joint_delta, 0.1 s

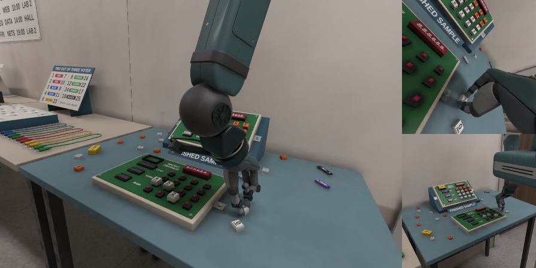R joints 23 75 122 -56 -19, 415 -150 18, -3 -20 -98, 99 -15 0, 5, tips 15 32 124, 15 61 125, 6 44 73. Torso joints 842. Base. Camera 63 -249 272, 82 50 -29, 53 -85 5

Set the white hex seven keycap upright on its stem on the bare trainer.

R500498501500500496t500503500i500498499m500500499 B500500500
